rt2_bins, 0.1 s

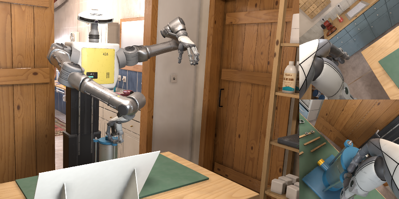R 616 -141 182, 0 1 -100, -97 -24 0, 7, tips 17 35 122, 19 68 123, 7 48 68, -11 47 60. L 521 341 553, 0 0 -100, -100 0 0, 104, tips 9 10 133, 25 -112 135, 7 -113 135, -11 -113 131. Base. Camera 1878 -829 626, -81 56 -16, 56 83 4

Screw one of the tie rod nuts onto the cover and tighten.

0 127 127 128 128 129 168 237 128 128 128 128 128 128 128 128 128 128 128 128 128 128 128 128 128 128 0 128 128 128 128 128 128 128 128 128 128 128 128 128 128 128
